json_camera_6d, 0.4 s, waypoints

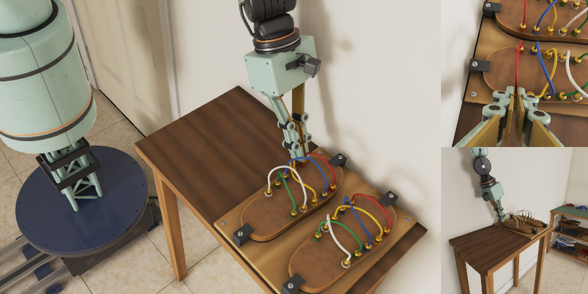R 173 6 904, 26 84 48, -77 48 -42, 2. Base. Camera 760, 0 -66 -75
{"arm": {"position": [0.173, 0.006, 0.904], "rotation": [0.581, 0.258, -0.772, -0.770, 0.481, -0.418], "gripper": 0.002}, "base": [0.000, 0.000, 0.000]}

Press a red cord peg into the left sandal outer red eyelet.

{"arm": {"position": [0.172, 0.009, 0.909], "rotation": [0.582, 0.263, -0.769, -0.770, 0.482, -0.418], "gripper": 0.000}, "base": [0.001, 0.000, 0.000]}
